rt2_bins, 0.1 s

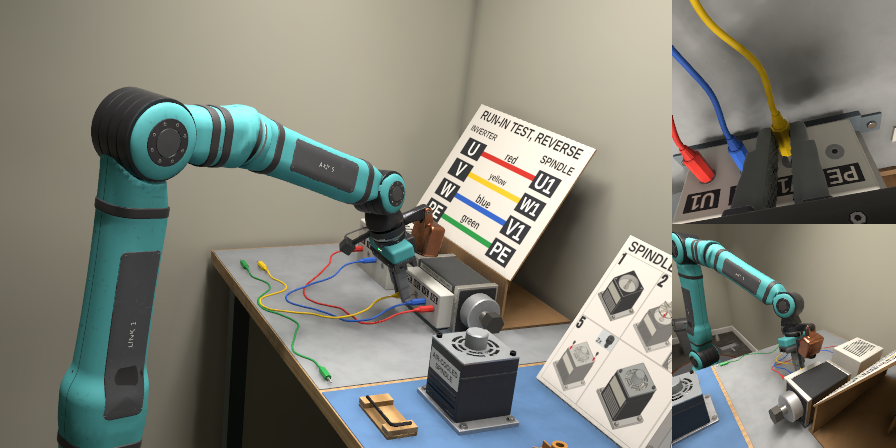R 703 181 856, 34 -3 -94, 8 100 0, 11. Camera -230 -1234 1538, 45 83 -31, 89 -45 8

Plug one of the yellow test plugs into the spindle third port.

0 132 128 128 128 128 128 254
